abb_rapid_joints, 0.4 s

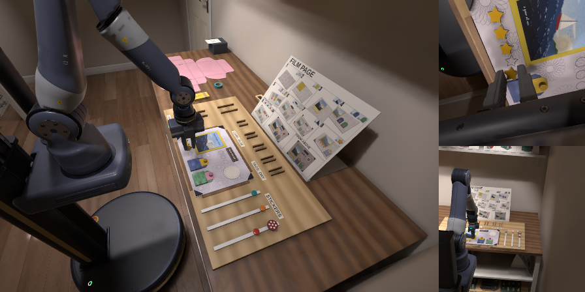R joints 5 32 114 0 34 85, 388 -31 65, 0 -1 -100, 100 1 0, 19. Torso joints 502. Base. Camera 307 -550 594, 25 65 -72, 94 -35 1
MoveAbsJ [5.4,31.6,114.3,-0.5,34.0,84.6], vmax, fine, tool0;
g_MoveTo 18.7;
Set_torso [502.4];
Set_base [0.0,0.0,0.0];

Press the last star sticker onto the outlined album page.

MoveAbsJ [4.8,34.9,114.6,0.3,30.5,84.6], vmax, fine, tool0;
g_MoveTo 14.9;
Set_base [0.2,0.1,0.0];
